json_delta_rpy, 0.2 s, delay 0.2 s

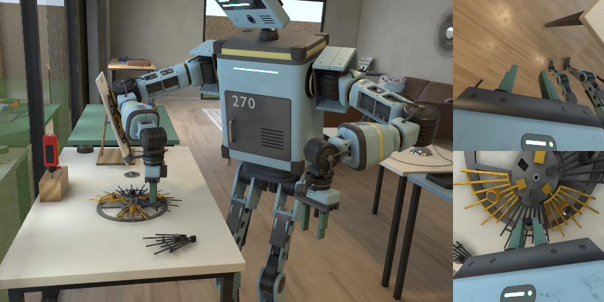R 399 -206 48, -1 0 -100, -80 -61 1, 18. L 418 363 112, 0 1 -100, -36 -93 0, 45. Base. Camera 1413 693 598, -82 -50 -27, -53 84 5

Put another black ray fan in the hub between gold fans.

{"right": {"position": {"x": -0.1, "y": 0.1, "z": -4.5}, "grip": 0.00}}
